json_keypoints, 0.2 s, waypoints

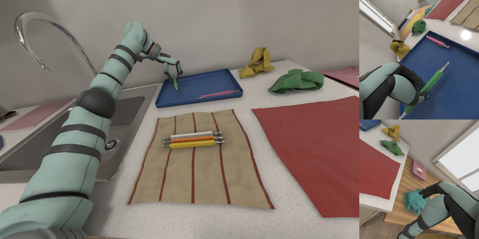R 437 -325 1085, 0 0 -100, 100 0 0, 81, tips 13 -10 103, 18 89 104, 3 90 105. L 695 356 964, 0 0 -100, -51 86 0, 9, tips 12 -27 105, 17 -49 105, 3 -48 106. Base. Head 32 20. Camera 284 49 1157, 60 50 -63, 49 -85 -21
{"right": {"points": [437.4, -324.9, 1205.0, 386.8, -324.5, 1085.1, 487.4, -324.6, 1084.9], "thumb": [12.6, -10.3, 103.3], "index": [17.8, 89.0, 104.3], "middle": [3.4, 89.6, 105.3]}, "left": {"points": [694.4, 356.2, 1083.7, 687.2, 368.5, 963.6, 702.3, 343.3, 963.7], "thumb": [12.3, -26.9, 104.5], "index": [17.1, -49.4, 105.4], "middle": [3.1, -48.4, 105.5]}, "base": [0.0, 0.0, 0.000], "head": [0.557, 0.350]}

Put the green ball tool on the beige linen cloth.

{"right": {"points": [437.0, -324.7, 1205.1, 386.6, -324.3, 1085.2, 487.2, -324.4, 1085.0]}, "left": {"points": [678.8, 345.5, 1090.1, 673.5, 353.6, 970.1, 684.7, 337.0, 970.1], "thumb": [13.5, -34.5, 102.6], "index": [17.0, -45.4, 104.2], "middle": [3.3, -45.6, 104.4]}, "base": [0.0, -0.1, -0.001], "head": [0.555, 0.352]}
